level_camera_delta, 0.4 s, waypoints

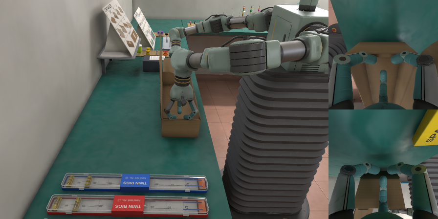R 86 598 1531, 1 76 -64, 87 -32 -37, 20, tips 0 -18 132, 16 9 132, -16 9 132. L 76 552 889, -1 100 -1, -86 -1 -51, 38, tips 0 27 130, 21 -11 129, -26 -14 132. Base. Camera 1436, 1 50 86, 100 -2 0

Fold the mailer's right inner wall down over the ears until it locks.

R499501500500500500499t500499500i500500500m500500500 L502508499501500499505t500502503i503497503m501500500 B500500500
